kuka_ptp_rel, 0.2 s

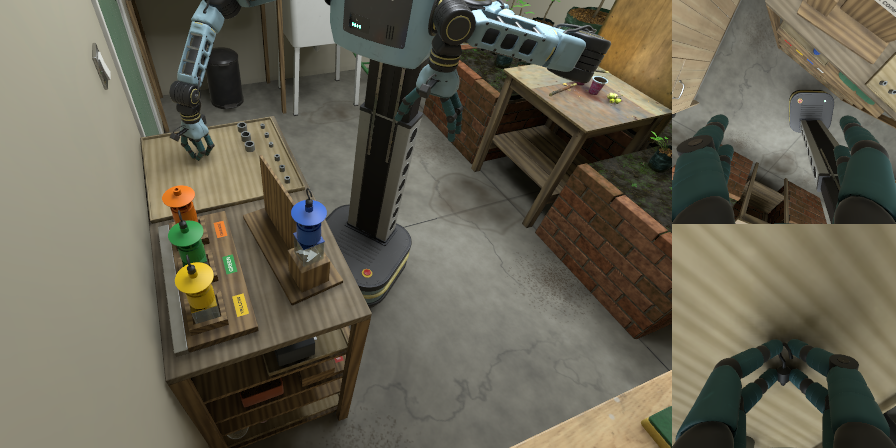R joints 68 60 -112 71 -88 47 -81, 442 -437 843, 0 0 -100, 7 -100 0, 3, tips 19 -9 130, 19 11 130, -19 13 130, -19 -14 131. L joints 92 80 -75 133 -78 102 -36, 342 278 1201, 0 0 -100, 0 -100 0, 112, tips 19 66 131, 19 -66 131, -19 -66 131, -19 66 131. Torso joints 852. Base. Camera 1136 507 1708, -59 -33 -74, -54 84 5

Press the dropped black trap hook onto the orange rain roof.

R: PTP_REL {A1 2.03, A2 2.14, A3 0.10, A4 3.14, A5 -1.15, A6 1.81, A7 1.11}
R: GRIP(0.0)
